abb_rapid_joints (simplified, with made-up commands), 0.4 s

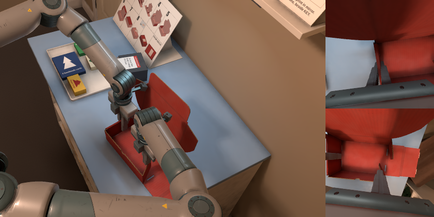R joints 86 48 -100 120 -102 78 -101, 530 -220 856, 6 3 -100, -10 -99 -3, 0. L joints 95 8 -121 91 -85 59 -102, 584 -13 792, 0 0 -100, -5 -100 0, 9. Torso joints 689. Base. Camera 106 -643 1900, 47 42 -78, 74 -67 8
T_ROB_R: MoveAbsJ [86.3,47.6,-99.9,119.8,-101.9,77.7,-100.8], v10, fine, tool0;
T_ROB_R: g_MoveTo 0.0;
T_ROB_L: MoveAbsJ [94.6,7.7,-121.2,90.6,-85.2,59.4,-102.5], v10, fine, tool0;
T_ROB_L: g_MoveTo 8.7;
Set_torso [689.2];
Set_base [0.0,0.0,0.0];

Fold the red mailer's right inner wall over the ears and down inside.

T_ROB_R: MoveAbsJ [83.5,68.1,-95.1,112.0,-85.0,66.6,-113.3], v300, fine, tool0;
T_ROB_L: MoveAbsJ [94.4,7.7,-121.3,90.5,-85.4,59.2,-102.5], v10, fine, tool0;
T_ROB_L: g_MoveTo 4.8;
Set_torso [691.3];
Set_base [0.0,-0.1,0.0];
